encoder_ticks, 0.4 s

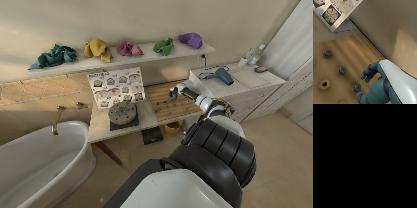R joints -2 59 70 63 -40 -4, 392 -653 900, 0 0 -100, 97 -25 1, 32, tips 15 23 124, 24 71 125, 6 70 125, -10 40 66, -22 39 59. Torso joints 458. Base. Head -47 48. Camera 44 -65 1558, 46 -49 -75, -73 -68 0
2021,2720,2847,2770,1588,2003,32,15,23,124,24,71,125,6,70,125,-10,40,66,-22,39,59,458,0,0,2048,1513,2594

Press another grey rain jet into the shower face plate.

2071,2670,2784,2755,1588,1940,18,15,31,124,24,62,125,6,63,125,-10,40,66,-22,39,59,458,0,0,2048,1514,2594
